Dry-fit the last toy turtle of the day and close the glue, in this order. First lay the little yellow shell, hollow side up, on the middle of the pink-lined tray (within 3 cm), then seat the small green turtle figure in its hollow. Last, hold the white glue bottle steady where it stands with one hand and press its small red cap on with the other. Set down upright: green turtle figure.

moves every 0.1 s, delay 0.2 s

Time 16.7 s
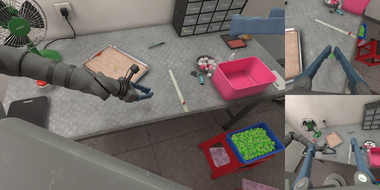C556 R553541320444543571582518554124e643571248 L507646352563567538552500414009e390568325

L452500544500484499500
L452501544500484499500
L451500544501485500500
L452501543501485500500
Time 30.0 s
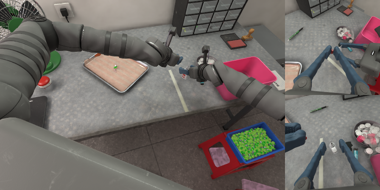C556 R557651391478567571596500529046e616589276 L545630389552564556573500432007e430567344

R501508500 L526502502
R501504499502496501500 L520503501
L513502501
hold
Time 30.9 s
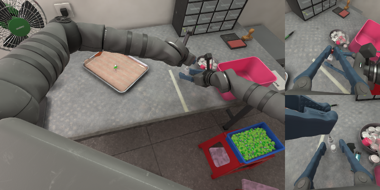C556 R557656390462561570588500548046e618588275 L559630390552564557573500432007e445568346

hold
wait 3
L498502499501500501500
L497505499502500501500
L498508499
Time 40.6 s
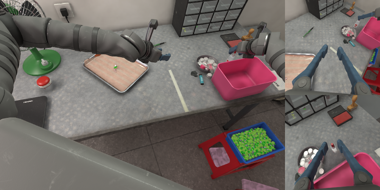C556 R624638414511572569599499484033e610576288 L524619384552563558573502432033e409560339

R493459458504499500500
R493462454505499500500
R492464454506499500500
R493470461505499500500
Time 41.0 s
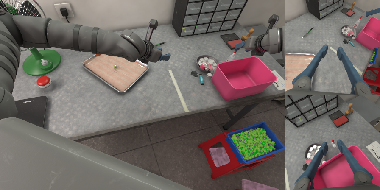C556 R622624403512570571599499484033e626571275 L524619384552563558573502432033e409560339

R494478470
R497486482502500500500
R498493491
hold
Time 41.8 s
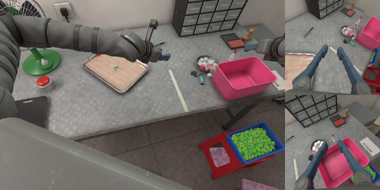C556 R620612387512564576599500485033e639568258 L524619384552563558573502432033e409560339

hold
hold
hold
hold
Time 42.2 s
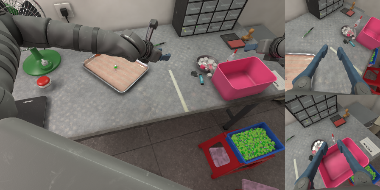C556 R620612387512564576599500485033e639568259 L524619384552563558573502432033e409560339

hold
hold
hold
hold
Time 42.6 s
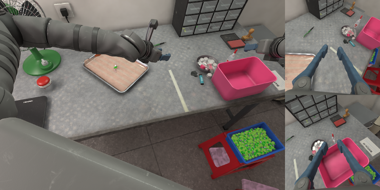C556 R620612387512564576599500485033e639568259 L524619384552563558573502432033e409560339

done
